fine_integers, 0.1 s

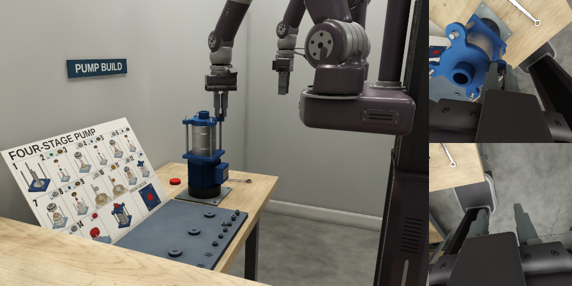R 287 -295 1043, 1 0 -100, 6 -100 0, 44. L 416 9 994, -1 0 -100, -81 -59 0, 12. Base. Camera -24 996 1180, 41 -88 -26, -91 -42 0
28719,-29450,104265,-31381,-906,-165,4439,41604,865,99402,-27974,14295,111,1177,0,0,0

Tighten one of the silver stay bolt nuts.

28735,-29450,104260,-31391,-907,-161,4439,41654,862,99442,-27969,14299,129,2577,2,2,0
